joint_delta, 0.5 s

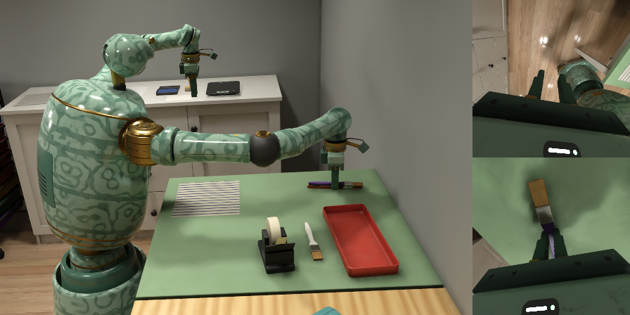R joints 105 43 -85 56 -131 111 17, 670 -406 14, 0 -2 -100, -65 -76 2, 11. L joints 138 44 -94 105 158 -125 75, 509 202 209, 0 0 -100, -51 -86 0, 27. Torso joints 144. Base. Camera -286 -1426 738, 46 79 -41, 85 -53 -5

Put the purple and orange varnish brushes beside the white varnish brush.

R565508454509523533253490 L500500500500500500500499 B500500500
